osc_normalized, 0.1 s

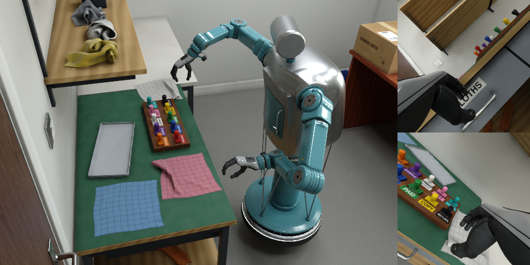R 511 -388 938, 0 0 -100, 100 -9 0, 44, tips 15 17 125, 22 76 125, 4 77 125. L 420 173 746, 66 -6 -75, -74 11 -66, 36, tips 15 -22 124, 21 -72 126, 4 -72 126. Base. Camera 854 1303 1901, -20 -77 -61, -97 24 1

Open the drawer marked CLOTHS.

[0.000, 0.000, 0.000, 0.000, 0.000, 0.000, 0.09, 0.000, 0.000, 0.000, 0.000, 0.000, 0.000, 0.000, 0.000, 0.000, 0.005, -0.003, -0.037, -0.017, -0.089, 0.041, 0.25, 0.000, 0.000, 0.000, 0.000, 0.000, 0.000, 0.000, 0.000, 0.000, 0.000, 0.000, 0.000]
